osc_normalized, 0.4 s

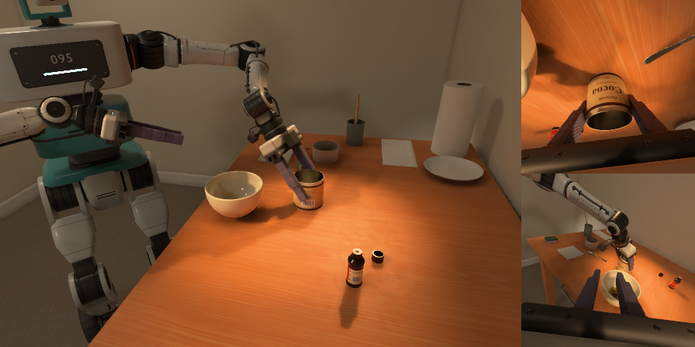R 375 199 207, 18 91 -38, 98 -14 12, 34. L 541 485 49, 50 29 -82, -50 87 0, 79. Camera 1158 26 508, -78 40 -47, 48 88 -5

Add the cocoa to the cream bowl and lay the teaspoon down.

[0.000, 0.000, 0.000, 0.000, 0.000, 0.000, 0.48, 0.140, 0.074, 0.048, 0.000, 0.000, 0.000, -0.20]
